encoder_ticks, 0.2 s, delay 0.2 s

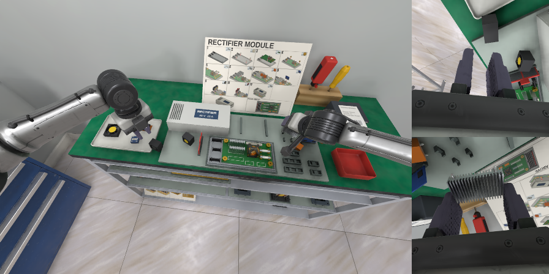R joints 94 65 -104 116 48 -66 -84, 556 -359 119, 62 -15 -77, 48 85 22, 57. L joints 89 38 -86 95 90 -94 -82, 555 179 151, 0 0 -100, 64 -76 0, 21. Torso joints 278. Camera 230 -6 585, 55 -5 -84, -9 -100 0
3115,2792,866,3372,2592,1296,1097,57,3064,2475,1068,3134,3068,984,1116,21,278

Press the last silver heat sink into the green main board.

3047,2678,822,3548,2185,1082,1290,47,3064,2475,1068,3134,3068,984,1115,21,278
